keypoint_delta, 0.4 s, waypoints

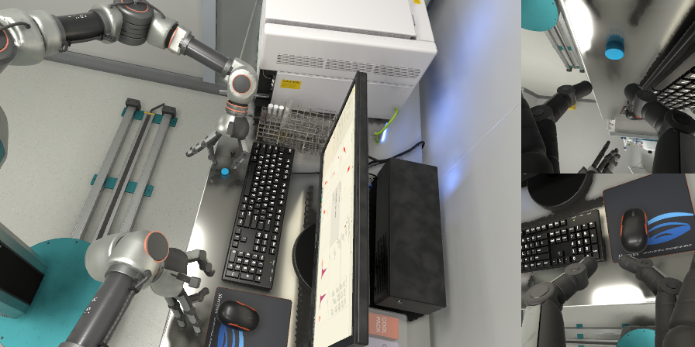R -27 860 225, 64 77 4, -22 24 -95, 22, tips 0 -21 145, 23 95 135, 0 19 147, -23 96 135. L -1 972 592, -16 79 -59, 97 3 -22, 34, tips 0 27 145, 23 -99 133, 0 -25 147, -23 -99 133. Base. Camera 1811, 9 86 50, 99 -11 0

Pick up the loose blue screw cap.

R491531492508488514531474500t500500501i500504497m500501500r500504497 L499495453514543582526550629t500500500i500496496m500499500r500496496 B500500500
